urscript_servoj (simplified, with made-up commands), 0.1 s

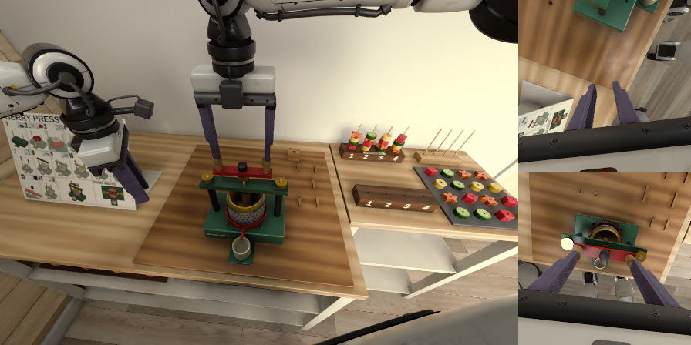R joints 123 17 -109 84 -58 86 79, 469 -59 290, 0 0 -100, -31 -95 0, 100. L joints 99 38 -92 93 -82 94 -25, 489 180 205, 0 0 -100, -98 -17 0, 31. Torso joints 377. Base. Head -14 45. Camera 149 -20 549, 69 -17 -71, -24 -97 0
right: servoj([2.1470, 0.2903, -1.9089, 1.4679, -1.0099, 1.4950, 1.3706])
right: rq_move(55)
left: servoj([1.7322, 0.6593, -1.6019, 1.6252, -1.4379, 1.6330, -0.4291])
left: rq_move(193)
set_torso([0.377])
set_base([0.000, 0.000, 0.0000])
set_head([-0.2427, 0.7846])

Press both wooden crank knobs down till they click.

right: servoj([2.1472, 0.2928, -1.9090, 1.4720, -1.0111, 1.4928, 1.3713])
set_base([0.000, 0.000, -0.0001])
set_head([-0.2405, 0.7845])
